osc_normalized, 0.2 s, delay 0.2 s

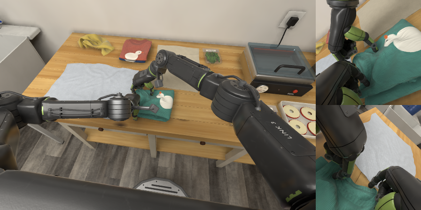R 536 147 861, -1 0 -100, -5 100 0, 46, tips 15 5 124, 15 88 125, 6 43 74, -10 40 66, -22 39 60. L 427 150 861, 0 -1 -100, -99 -11 0, 32, tips 15 -14 124, 15 -79 125, 7 -43 74, -10 -40 67, -22 -39 60. Base. Head 8 56. Camera 106 11 1427, 55 8 -83, 14 -99 0

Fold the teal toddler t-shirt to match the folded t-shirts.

[0.003, 0.000, -0.006, 0.000, 0.000, 0.000, 0.06, 0.000, 0.000, 0.000, 0.000, 0.000, 0.000, 0.000, 0.000, 0.000, 0.000, 0.000, 0.000, 0.000, 0.000, 0.000, -0.001, -0.001, -0.004, 0.000, 0.000, 0.000, 0.32, 0.000, 0.000, 0.000, -0.001, -0.007, -0.001, 0.000, 0.000, 0.000, 0.000, 0.000, 0.000, 0.000, 0.000, 0.000, 0.000, 0.000, 0.000, 0.000, 0.000]
